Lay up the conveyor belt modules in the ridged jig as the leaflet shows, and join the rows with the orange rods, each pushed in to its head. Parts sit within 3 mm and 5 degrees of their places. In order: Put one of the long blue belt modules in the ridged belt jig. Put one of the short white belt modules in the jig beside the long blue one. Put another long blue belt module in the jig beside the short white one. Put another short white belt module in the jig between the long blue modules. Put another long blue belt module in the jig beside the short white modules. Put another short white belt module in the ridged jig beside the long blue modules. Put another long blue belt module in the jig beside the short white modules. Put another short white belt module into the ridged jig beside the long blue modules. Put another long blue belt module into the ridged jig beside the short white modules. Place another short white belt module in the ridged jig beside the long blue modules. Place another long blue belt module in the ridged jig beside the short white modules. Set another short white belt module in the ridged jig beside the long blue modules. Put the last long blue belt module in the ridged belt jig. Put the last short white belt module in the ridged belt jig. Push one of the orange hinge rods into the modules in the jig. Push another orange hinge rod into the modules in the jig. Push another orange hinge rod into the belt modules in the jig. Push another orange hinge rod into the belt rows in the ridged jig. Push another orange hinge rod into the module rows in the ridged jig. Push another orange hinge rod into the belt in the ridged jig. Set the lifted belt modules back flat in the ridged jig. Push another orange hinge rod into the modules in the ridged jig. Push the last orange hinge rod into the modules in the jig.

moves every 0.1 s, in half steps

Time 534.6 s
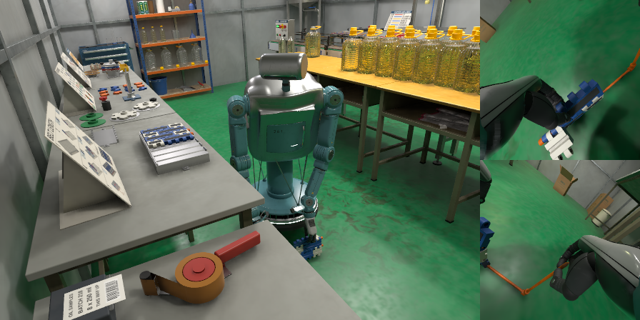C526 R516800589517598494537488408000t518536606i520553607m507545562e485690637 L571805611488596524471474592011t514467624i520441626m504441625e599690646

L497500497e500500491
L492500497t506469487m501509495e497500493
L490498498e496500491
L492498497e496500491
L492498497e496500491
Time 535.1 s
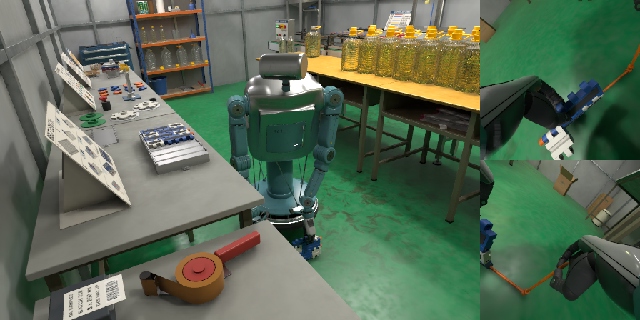C526 R516800589517598494537488408000t518536606i520553608m507545562e485690637 L569805611488596524471474592011t515467625i520442625m504442624e598689644

L492500497e494500492
L492500497e494500492
L495500498
L494498496
hold
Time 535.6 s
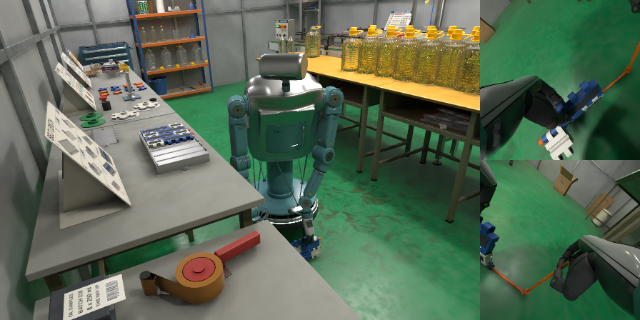C526 R517800589517598494537488408000t518536606i520553608m507545562e485690637 L568805610488596524471474592011t515467625i520442625m504442624e596689642

hold
L497500499
hold
hold
hold
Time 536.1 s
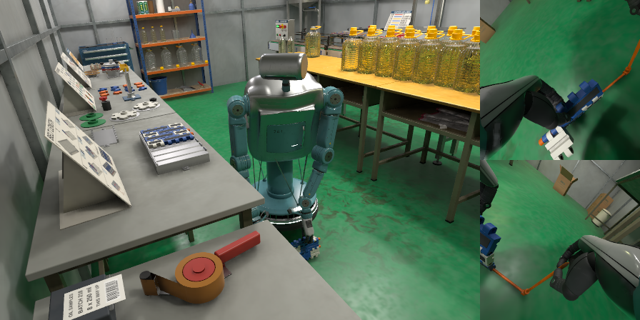C526 R517800589517598494537488408000t518536606i520553608m507545562e485690637 L567805610488596524471474592011t515467625i520442625m504442624e595689642

Le506500493
hold
L497498499
L495498498
L492498497
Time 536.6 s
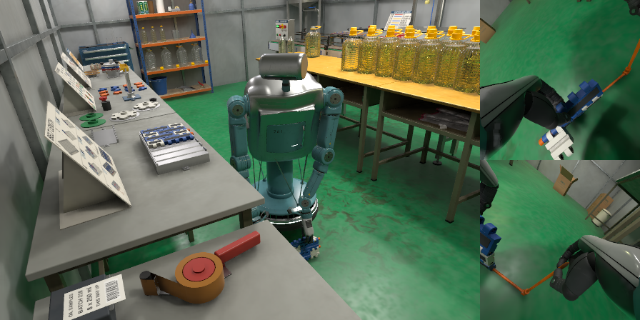C526 R516800589517598494537488408000t518536606i520553608m507545562e485690637 L567805610488596524471474592011t515468625i520442625m504442624e596689641

L492498497e495498489
L493498499e494498487
L497500499e496498491
L497500499e498500494
L497498497
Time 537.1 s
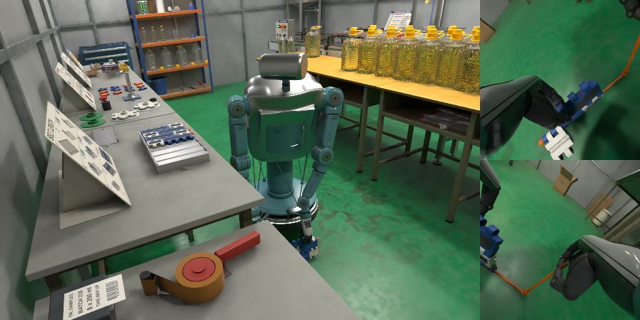C526 R517800589517598494537488408000t518536606i520553608m507545562e485690637 L565805610488596524471474592011t515468625i520442625m504442624e594688638

hold
hold
hold
hold
R500498500
R499496498
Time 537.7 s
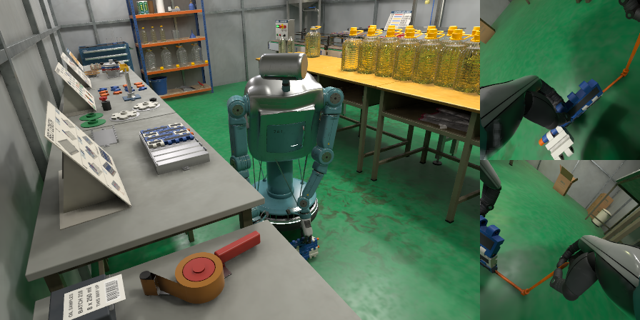C526 R517800589517598494537488408000t518536606i520553608m507545562e485690638 L565805609488596524471474592011t515468625i520442625m504442624e594688638

R497492499
R497488499
R496486500
R495486498
R497486497 Lt506468485i499525488m500508496
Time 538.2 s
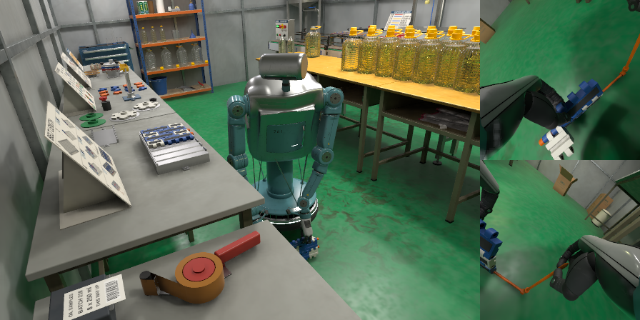C526 R516797588517598494537488408000t518536606i520553608m507545562e481690642 L565805609488596524471474592011t515468625i520442625m504442624e594688638

R497486499
R498490501
R500494500 Lt505468486i497523489m500508497
Rt501504499i500496498
R499498498
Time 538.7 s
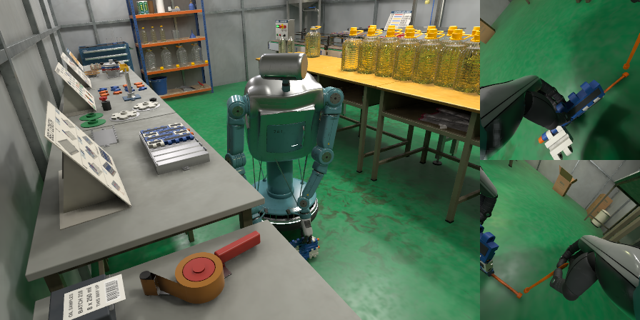C526 R515795588517598494537488408000t518536606i520553608m507545562e479690645 L565805609488596524471474592011t515467624i523442626m504441625e594688638

hold
hold
hold
R498498501 L500498500
R498494501 L499494498499500503500
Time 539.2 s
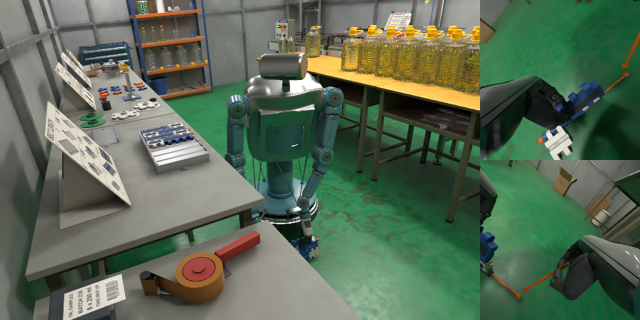C526 R515794588517598494537488408000t519536606i519553608m507545562e478690645 L565805609488596524471474592011t515467624i523442626m503441625e595688638

R497492499 L500492500
R499490498 L500490500
R497488499 L503488501t507468486
R496486500 L503486501
R495484498 L503486501499502503500e534502503
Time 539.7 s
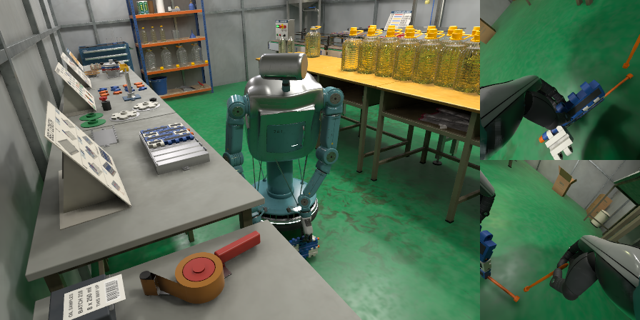C526 R514791588517598494537488408000t519536606i519553608m507545562e475689648 L566802609487596523471474592011t515467624i523442626m503441625e601690641

R497482497 L503484501e536502502
R496482500 L507482501e537502506
R496482500 L508482503501500502500e536502508
R497482497 L510482502e534500507
R495484498 L509482505499500503500e532500508
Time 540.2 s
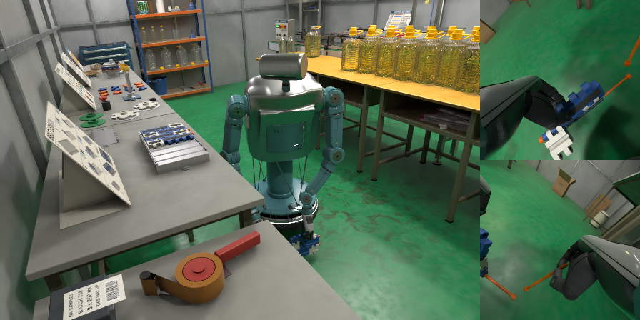C526 R513787587517598494537488408000t519536606i519553608m507545562e470688651 L567798610486596523473474593011t515467624i523442626m503441625e610690642

R496484500 L509482505
R497484499 L511486504
R497486497 L510486502
R497490499 L507488501501500502500
R497492499 L507490501
